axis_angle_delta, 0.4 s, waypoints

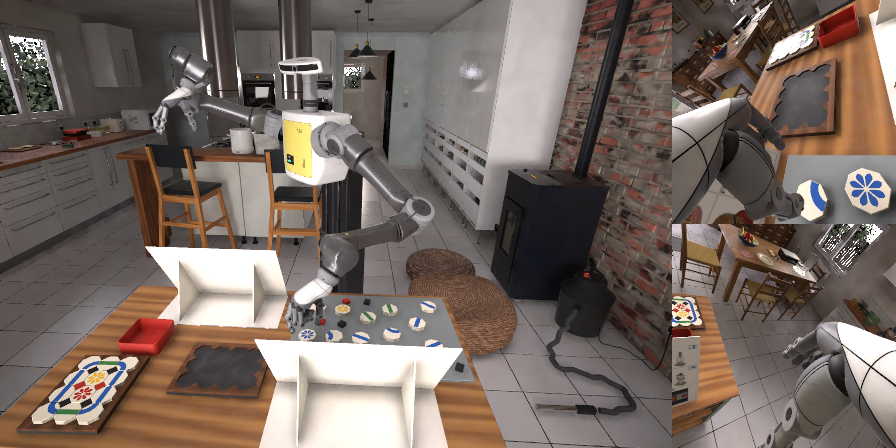R 549 -119 1445, 0 0 -100, 100 0 0, 104, tips 9 -10 133, 25 112 135, 7 113 135, -11 113 131. L 455 567 965, 1 0 -100, -99 11 -1, 39, tips 12 -13 134, 16 -89 135, 6 -47 80, -11 -43 71. Base. Camera 893 1291 1609, -56 -74 -37, -80 60 1

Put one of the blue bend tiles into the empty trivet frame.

right position: 0.0 0.0 0.0; rotation: -0.38 0.92 -0.04 0.1
left position: -0.9 1.7 -6.7; rotation: 0.17 -0.63 -0.76 0.6; thumb: 0.0 0.0 0.0; index: 0.0 0.0 0.0; middle: 0.0 0.0 0.0; ring: 0.0 0.0 0.0
base: 0.0 0.0 0.0
